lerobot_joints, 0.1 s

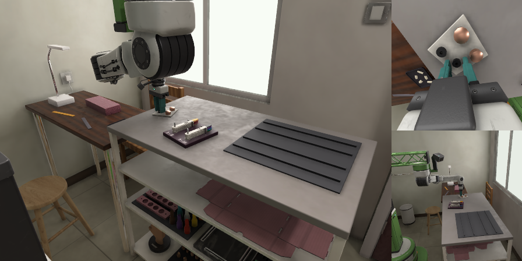R joints -82 76 90 60 -78 -83 30, 728 445 875, 0 0 -100, -15 -99 0, 30. Torso joints 439. Base. Camera -81 -412 1321, 71 56 -44, 61 -79 -1
{"j1.pos": -82.2, "j2.pos": 75.8, "j3.pos": 90.1, "j4.pos": 59.7, "j5.pos": -77.8, "j6.pos": -82.9, "j7.pos": 30.1, "grip.pos": 32, "t1.pos": 438.5, "forward.pos": 0.0, "left.pos": 0.0, "turn_left.pos": 0.0}

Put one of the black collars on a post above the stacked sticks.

{"j1.pos": -82.1, "j2.pos": 75.6, "j3.pos": 90.1, "j4.pos": 59.5, "j5.pos": -77.6, "j6.pos": -82.7, "j7.pos": 30.2, "grip.pos": 32, "t1.pos": 438.6, "forward.pos": -0.1, "left.pos": 0.0, "turn_left.pos": 0.0}
